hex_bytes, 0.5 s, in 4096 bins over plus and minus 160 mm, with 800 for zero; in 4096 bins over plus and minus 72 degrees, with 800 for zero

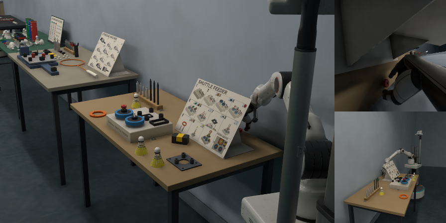R 381 842 2050, 23 85 48, -91 0 42, 28, tips 22 32 177, 21 101 178, 9 62 106, -14 57 94, -31 56 85. Base. Camera 875, 0 35 94, 100 0 0

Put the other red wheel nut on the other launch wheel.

847804875800800800ED28038707F480A7717F7800800800800800800800800800800800800
